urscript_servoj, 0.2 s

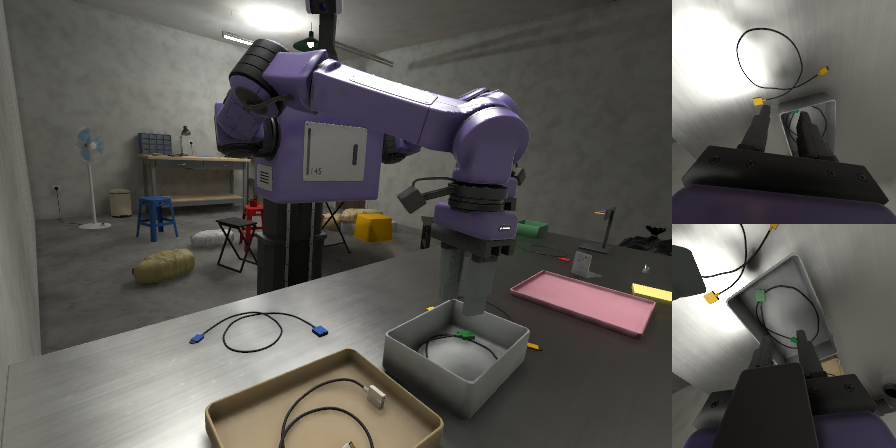R joints 109 13 53 58 -30 -88 -19, 634 -121 94, 1 0 -100, 98 -19 1, 36. L joints 111 8 65 71 90 84 107, 577 -10 126, 11 -6 -99, 96 -26 12, 39. Torso joints 735. Base. Camera 871 -493 277, -80 55 -22, 55 83 6
servoj([1.9006, 0.2184, 0.9219, 1.0106, -0.5288, -1.5304, -0.3315]) # right
rq_move(158) # right
servoj([1.9364, 0.1374, 1.1336, 1.2407, 1.5668, 1.4713, 1.8632]) # left
rq_move(150) # left
set_torso([0.735])
set_base([0.000, 0.000, 0.0000])

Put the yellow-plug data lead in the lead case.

servoj([1.9094, 0.0650, 0.8438, 0.9460, -0.4318, -1.4741, 0.1285]) # right
rq_move(144) # right
servoj([2.0596, 0.3617, 1.1138, 1.5413, 1.5720, 1.5251, 1.6251]) # left
rq_move(136) # left
set_base([0.000, 0.000, -0.0002])
